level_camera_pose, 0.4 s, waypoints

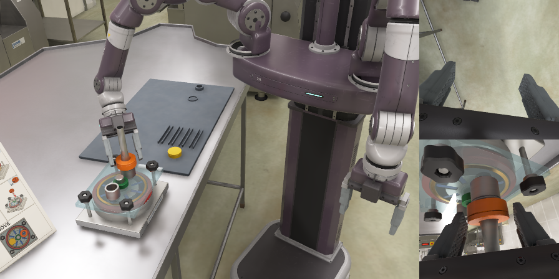R -256 687 923, 24 70 -67, 94 0 34, 68. L 312 637 630, 0 100 0, 80 0 -60, 94. Base. Camera 1630, -2 56 83, 100 3 0
R436672481524570433594500534068 L578659408500600500580500440094 B500500500

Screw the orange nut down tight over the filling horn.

R436672481559570461555500583068
